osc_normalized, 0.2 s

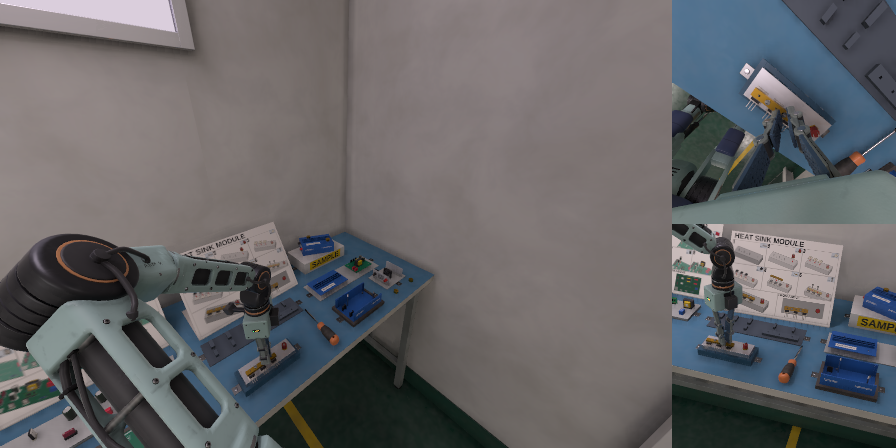R 389 -263 919, 1 0 -100, 60 -80 0, 13. Base. Camera -34 55 1568, 46 -78 -42, -86 -50 0

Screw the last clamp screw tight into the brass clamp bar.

[0.000, 0.000, 0.026, 0.001, -0.001, 0.013, 0.81, 0.000, 0.000, 0.000]
